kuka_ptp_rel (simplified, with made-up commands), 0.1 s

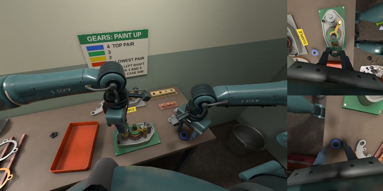R joints 82 71 -103 134 -106 78 -49, 307 -263 40, 0 0 -100, 92 39 -1, 51. L joints 87 14 -89 107 -92 91 -18, 362 -15 120, 0 0 -100, -94 34 0, 35. Torso joints 352. Base. Camera 109 -22 497, 70 -20 -69, -27 -96 0

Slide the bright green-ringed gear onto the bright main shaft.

R: PTP_REL {A1 -0.24, A2 -0.18, A3 -0.10, A4 -0.37, A5 -0.22, A6 -0.25, A7 -0.12}
L: PTP_REL {A1 -0.23, A2 0.00, A3 -0.22, A4 -0.08, A5 -0.28, A6 -0.20, A7 -0.07}
L: GRIP(0.0)
